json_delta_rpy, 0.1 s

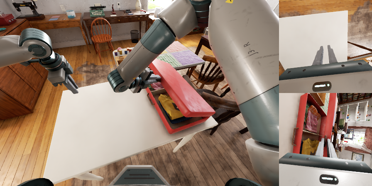R 580 -95 201, 59 -67 -46, 16 -46 87, 13. L 516 341 182, 17 5 -98, 94 30 18, 19. Base. Head 0 48. Camera 134 3 581, 67 0 -75, 0 -100 0

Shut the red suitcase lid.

{"right": {"position": {"x": -0.9, "y": 3.4, "z": -8.1}, "rotation": {"roll": -1.3, "pitch": -0.4, "yaw": 0.0}}}
